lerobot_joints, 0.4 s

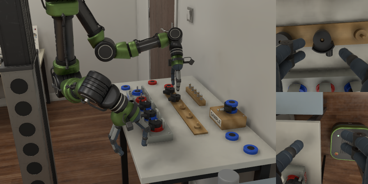R joints 75 -19 131 47 -98 114, 245 -450 971, 13 2 -99, -99 -8 -14, 62, tips 0 -40 146, 12 39 147, -12 39 147. L joints -6 20 84 41 -102 97, 572 96 934, 0 0 -100, -15 -99 0, 56, tips 0 37 146, 12 -36 147, -12 -35 147. Torso joints 712. Base. Camera 107 -1292 1510, 18 91 -39, 98 -20 -3
{"right_j1.pos": 75.1, "right_j2.pos": -18.6, "right_j3.pos": 131.1, "right_j4.pos": 47.5, "right_j5.pos": -98.0, "right_j6.pos": 113.5, "right_grip.pos": 49, "right_thumb_x.pos": 0.0, "right_thumb_y.pos": -40.5, "right_thumb_z.pos": 146.0, "right_index_x.pos": 11.5, "right_index_y.pos": 38.7, "right_index_z.pos": 146.8, "right_middle_x.pos": -11.5, "right_middle_y.pos": 38.9, "right_middle_z.pos": 146.8, "left_j1.pos": -6.3, "left_j2.pos": 19.7, "left_j3.pos": 84.0, "left_j4.pos": 40.9, "left_j5.pos": -101.9, "left_j6.pos": 96.8, "left_grip.pos": 44, "left_thumb_x.pos": 0.0, "left_thumb_y.pos": 37.3, "left_thumb_z.pos": 145.9, "left_index_x.pos": 11.5, "left_index_y.pos": -35.5, "left_index_z.pos": 146.8, "left_middle_x.pos": -11.5, "left_middle_y.pos": -35.4, "left_middle_z.pos": 146.6, "t1.pos": 712.4, "forward.pos": 0.0, "left.pos": 0.0, "turn_left.pos": 0.0}

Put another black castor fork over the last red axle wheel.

{"right_j1.pos": 75.0, "right_j2.pos": -18.6, "right_j3.pos": 131.1, "right_j4.pos": 47.5, "right_j5.pos": -98.0, "right_j6.pos": 113.5, "right_grip.pos": 50, "right_thumb_x.pos": 0.0, "right_thumb_y.pos": -40.9, "right_thumb_z.pos": 146.0, "right_index_x.pos": 11.5, "right_index_y.pos": 38.6, "right_index_z.pos": 146.8, "right_middle_x.pos": -11.5, "right_middle_y.pos": 38.6, "right_middle_z.pos": 146.8, "left_j1.pos": -6.5, "left_j2.pos": 19.3, "left_j3.pos": 81.7, "left_j4.pos": 40.5, "left_j5.pos": -99.5, "left_j6.pos": 95.6, "left_grip.pos": 44, "left_thumb_x.pos": 0.0, "left_thumb_y.pos": 37.2, "left_thumb_z.pos": 145.9, "left_index_x.pos": 11.5, "left_index_y.pos": -35.9, "left_index_z.pos": 146.9, "left_middle_x.pos": -11.5, "left_middle_y.pos": -35.4, "left_middle_z.pos": 146.6, "t1.pos": 712.4, "forward.pos": 0.1, "left.pos": 0.1, "turn_left.pos": 0.0}
